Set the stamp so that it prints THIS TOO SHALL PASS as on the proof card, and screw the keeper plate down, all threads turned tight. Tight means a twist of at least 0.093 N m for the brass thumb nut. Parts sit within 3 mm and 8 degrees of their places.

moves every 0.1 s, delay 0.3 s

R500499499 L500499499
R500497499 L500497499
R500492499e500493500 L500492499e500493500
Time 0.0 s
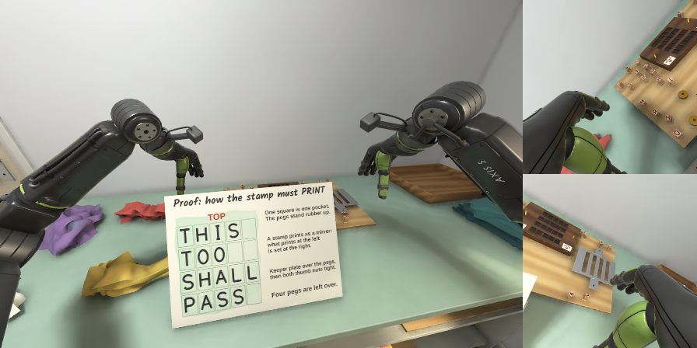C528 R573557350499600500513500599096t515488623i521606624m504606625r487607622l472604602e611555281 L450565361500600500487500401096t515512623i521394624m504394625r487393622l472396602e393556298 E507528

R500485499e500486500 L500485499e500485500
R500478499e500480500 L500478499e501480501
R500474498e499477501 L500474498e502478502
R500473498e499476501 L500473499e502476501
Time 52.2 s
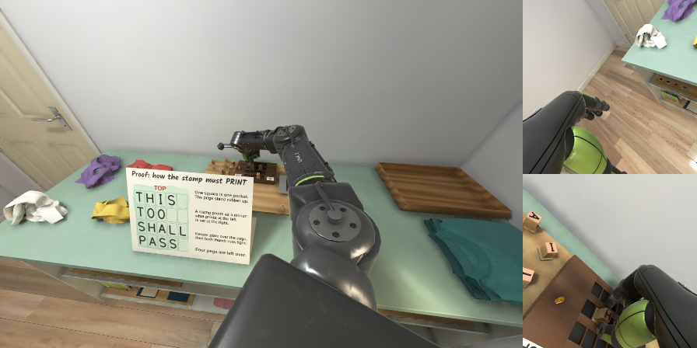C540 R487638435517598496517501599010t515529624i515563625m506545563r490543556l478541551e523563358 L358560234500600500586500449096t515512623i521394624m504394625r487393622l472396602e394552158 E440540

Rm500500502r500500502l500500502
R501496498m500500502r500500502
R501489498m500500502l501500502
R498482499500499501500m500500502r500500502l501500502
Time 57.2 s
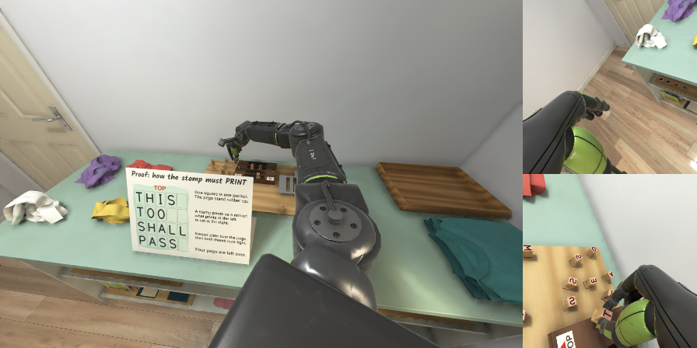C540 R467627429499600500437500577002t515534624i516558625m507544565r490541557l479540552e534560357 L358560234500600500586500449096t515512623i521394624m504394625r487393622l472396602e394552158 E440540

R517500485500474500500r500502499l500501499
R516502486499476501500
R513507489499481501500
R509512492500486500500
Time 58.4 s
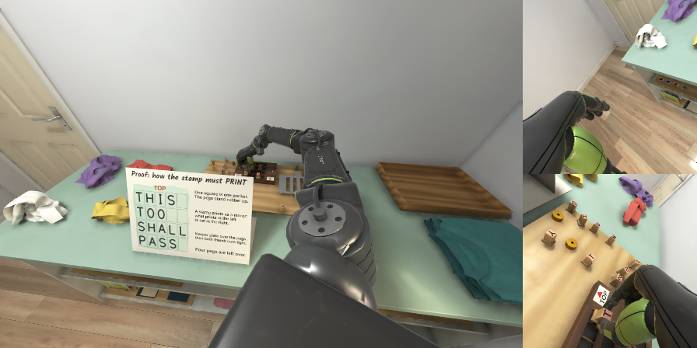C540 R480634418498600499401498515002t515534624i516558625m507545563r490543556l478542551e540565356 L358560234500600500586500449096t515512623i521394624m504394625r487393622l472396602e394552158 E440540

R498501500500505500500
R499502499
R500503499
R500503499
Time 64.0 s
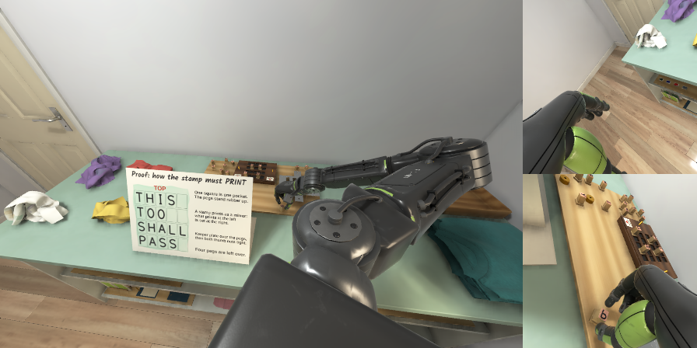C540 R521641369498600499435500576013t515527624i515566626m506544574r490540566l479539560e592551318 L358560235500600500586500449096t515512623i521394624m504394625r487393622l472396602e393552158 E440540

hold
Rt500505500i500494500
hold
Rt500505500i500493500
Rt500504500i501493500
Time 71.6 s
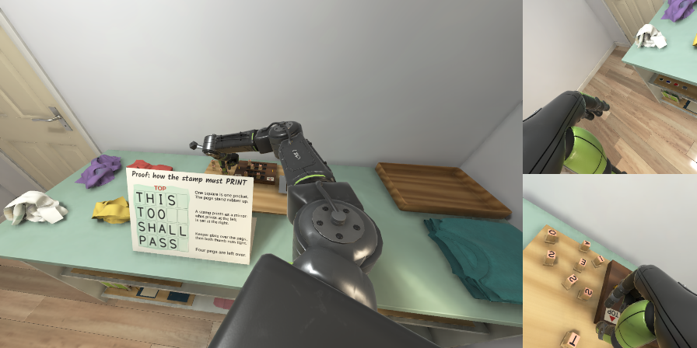C540 R456632411499600499532501595011t515528624i516565626m507544574r491540566l478539560e516561358 L358560234500600500586500449096t515512623i521394624m504394625r487393622l472396602e394552158 E440540

R501507499
hold
hold
hold
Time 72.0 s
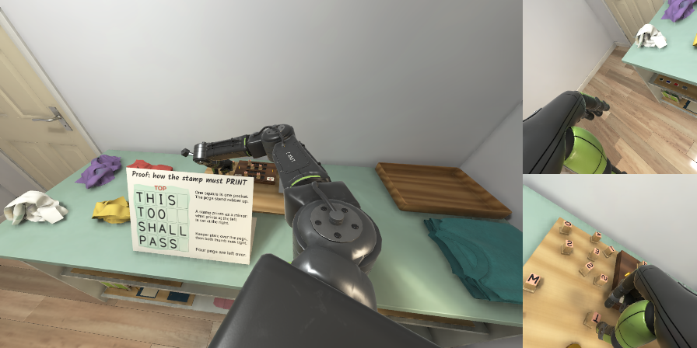C540 R453636407499600499534501594011t515528624i516565626m507544574r491540566l478539560e514562357 L358560234500600500586500449096t515512623i521394624m504394625r487393622l472396602e394552158 E440540

R501502499t500498500i499502499
R501506499499500501500
R501509499
R501510499i500501500e495502499
R500509499
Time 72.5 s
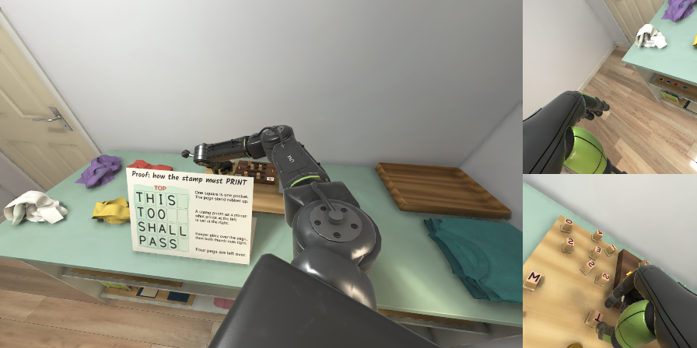C540 R453637407499600499534501594011t515528624i515565626m507544574r491540566l478539560e514563357 L358560234500600500586500449096t515512623i521394624m504394625r487393622l472396602e394552158 E440540

R500505499
R501503499
hold
hold
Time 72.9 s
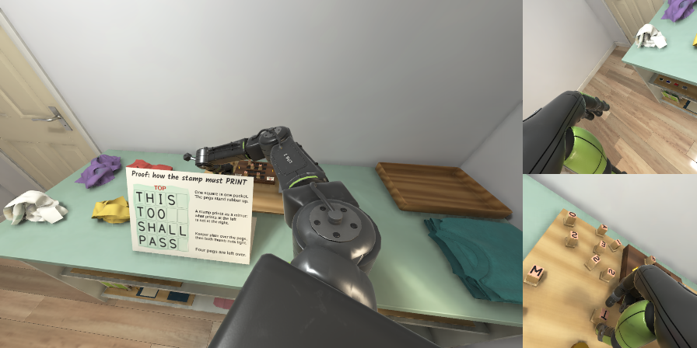C540 R453641407498600498534502594013t515527624i515566625m507544574r491540566l478539560e512564357 L358560234500600500586500449096t515512623i521394624m504394625r487393622l472396602e394552158 E440540

hold
Rt500504500i500497500
hold
Rt500504500i500497500
Rt500503500i500497500
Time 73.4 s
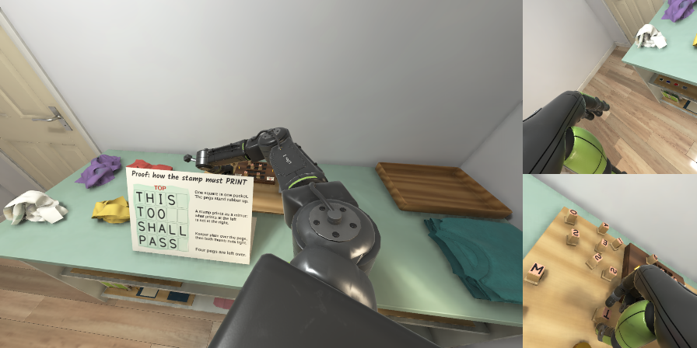C540 R453642407498600498534502594013t515527624i515566625m507544574r491540566l478539560e512564357 L358560234500600500586500449096t515512623i521394624m504394625r487393622l472396602e394552158 E440540

Rt500503500i500497500
Rt500503500i500496500
Rt500503500i500496500
Rt500501500i500499500
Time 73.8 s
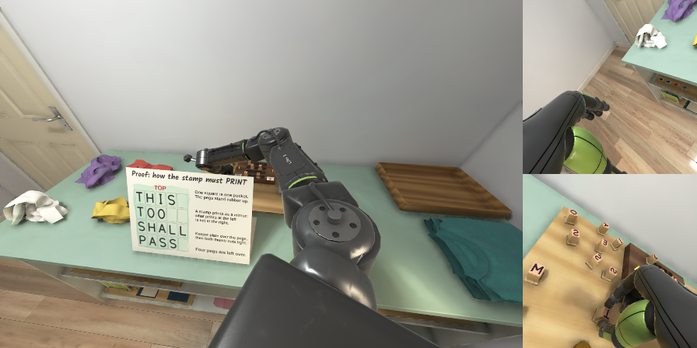C540 R453642407498600498534502594006t515532624i515563625m507544574r491540566l478539560e512564357 L358560234500600500586500449096t515512623i521394624m504394625r487393622l472396602e394552158 E440540

Rt501505498i501495498m500500499r500500499l501500499
Rt501509497i502491497m500500497r500500497l501500497
R501494499t501510497i502490497
R501486499t501510497m500500497r500500497l501500497
R503478501500499501500t501510497m500500497r500500497l501500497
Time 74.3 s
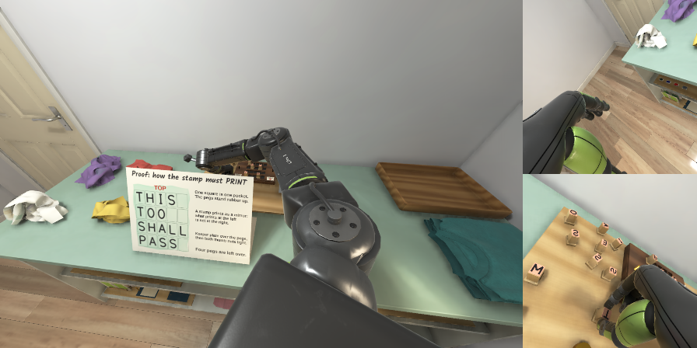C540 R453642407498600498534502594004t515533624i516561625m507544573r491540565l479539559e512564357 L358560234500600500586500449096t515512623i521394624m504394625r487393622l472396602e394552158 E440540

R507472503500498500500m500500497
R516472509500497500500i501490497m500500497r499500497l500500498
R526476517500496500500m500500497r499500497l500500498
R533484522500494500500
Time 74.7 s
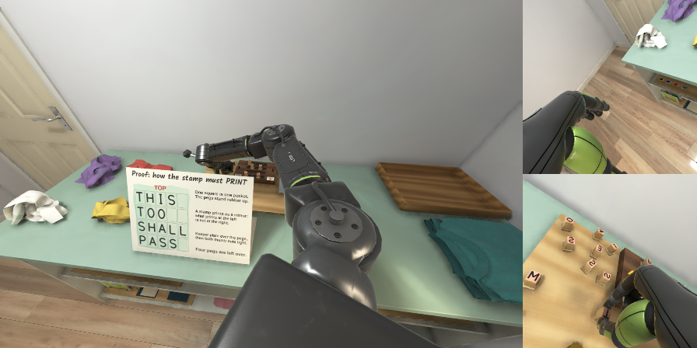C540 R455634408498600498532502595003t515534624i516560625m507544569r491540561l480539555e516561358 L358560234500600500586500449096t515512623i521394624m504394625r487393622l472396602e394552158 E440540

R537491525500493500500m500500497r500501498l500501498e527494500
R537497525501493500500
R536500524501494500500
R530505519500495500500m500501498r500501499l500501499
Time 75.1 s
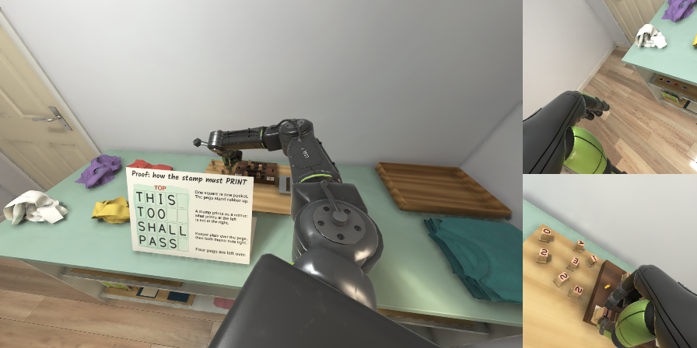C540 R466627416498600498525502597003t515534624i516560625m507544566r490540558l479539553e526559358 L358560234500600500586500449096t515512623i521394624m504394625r487393622l472396602e394552158 E440540

R520510512500496500500
R510514506
R504512502r500502499l500501500
R501508499
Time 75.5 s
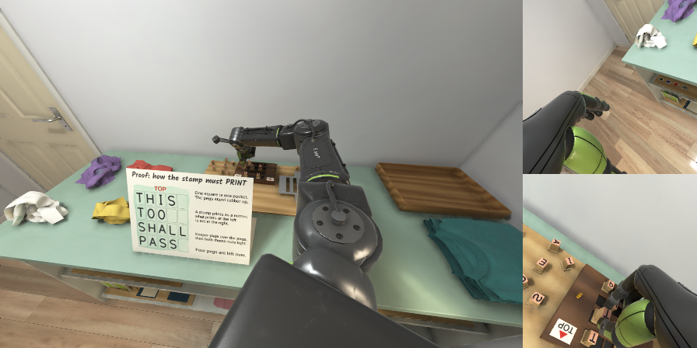C540 R480630425498600498517502599003t515534624i516560625m507545563r490541557l478541551e535559357 L358561234500600500586500449096t515512623i521394624m504394625r487393622l472396602e394552157 E440540

hold
R500499498
hold
hold
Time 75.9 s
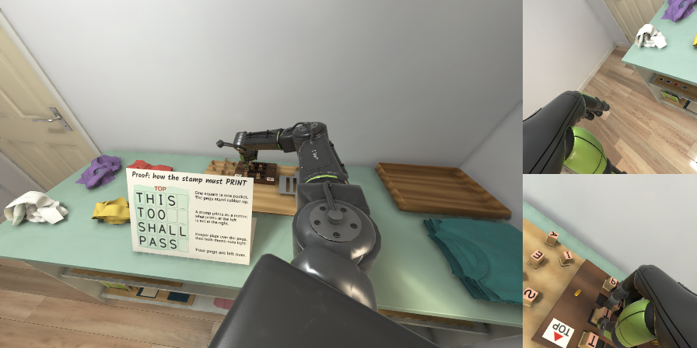C540 R481635427498600499516502599004t515534624i516560625m507545563r490543556l478542551e535560357 L358561234500600500586500449096t515512623i521394624m504394625r487393622l472396602e394552157 E440540

R500499499
R500501500501501500500
R501502499
R501503499
R501503499
